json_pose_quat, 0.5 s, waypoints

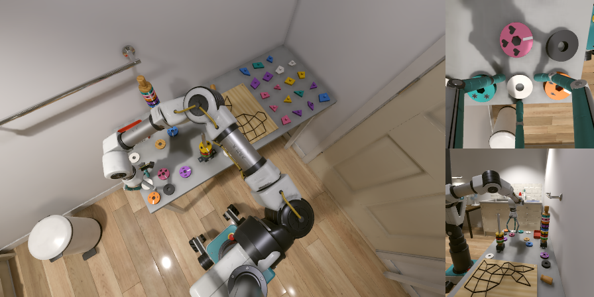R 532 103 771, 0 0 -100, -76 65 0, 63, tips 0 -38 199, 33 19 199, -33 19 199. Camera 163 -39 1721, 27 -23 -93, -64 -77 0
{"arm": {"position": [0.532, 0.103, 0.771], "rotation": [0.001, 0.421, -0.907, -0.001], "gripper": 0.063, "thumb": [0.000, -0.038, 0.199], "index": [0.033, 0.019, 0.199], "middle": [-0.033, 0.019, 0.199]}}

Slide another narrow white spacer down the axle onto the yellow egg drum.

{"arm": {"position": [0.532, 0.103, 0.770], "rotation": [0.001, 0.421, -0.907, 0.000], "gripper": 0.030, "thumb": [0.000, -0.015, 0.194], "index": [0.006, 0.003, 0.192], "middle": [-0.005, 0.003, 0.192]}}
